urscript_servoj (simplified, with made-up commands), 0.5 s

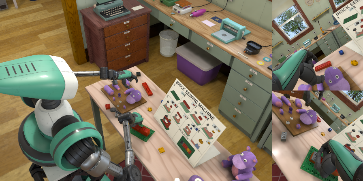R joints 32 24 -61 104 13 -67 47, 416 29 29, 0 8 -100, 94 33 2, 0, tips 17 40 103, 20 50 106, 7 45 63, -11 43 56, -22 42 51. L joints 29 57 -40 106 27 -36 46, 554 238 139, 38 -16 -91, -91 9 -39, 33, tips 15 -14 125, 15 -80 125, 7 -44 74, -10 -40 66, -22 -39 60. Torso joints 307. Base. Camera -124 -786 1254, 41 59 -69, 82 -58 -1
right: servoj([0.5591, 0.4136, -1.0610, 1.8211, 0.2313, -1.1774, 0.8267])
right: rq_move(255)
right: set_thumb([0.017, 0.040, 0.103])
right: set_index([0.020, 0.050, 0.106])
right: set_middle([0.007, 0.045, 0.063])
right: set_ring([-0.011, 0.043, 0.056])
right: set_little([-0.022, 0.042, 0.051])
left: servoj([0.5100, 0.9966, -0.6916, 1.8442, 0.4633, -0.6338, 0.8094])
left: rq_move(168)
left: set_thumb([0.015, -0.014, 0.125])
left: set_index([0.015, -0.080, 0.125])
left: set_middle([0.007, -0.044, 0.074])
left: set_ring([-0.010, -0.040, 0.066])
left: set_little([-0.022, -0.039, 0.060])
set_torso([0.307])
set_base([0.000, 0.000, 0.0000])

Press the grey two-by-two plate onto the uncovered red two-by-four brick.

right: servoj([0.5627, 0.4181, -1.0500, 1.8519, 0.2431, -1.2132, 0.8216])
right: set_thumb([0.019, 0.049, 0.101])
right: set_index([0.021, 0.042, 0.102])
right: set_middle([0.007, 0.045, 0.064])
right: set_ring([-0.010, 0.043, 0.056])
left: servoj([0.5092, 0.9991, -0.6899, 1.8479, 0.4630, -0.6350, 0.8114])
left: set_thumb([0.015, -0.014, 0.124])
left: set_middle([0.007, -0.044, 0.073])
left: set_little([-0.021, -0.039, 0.059])
set_base([0.000, 0.000, -0.0002])
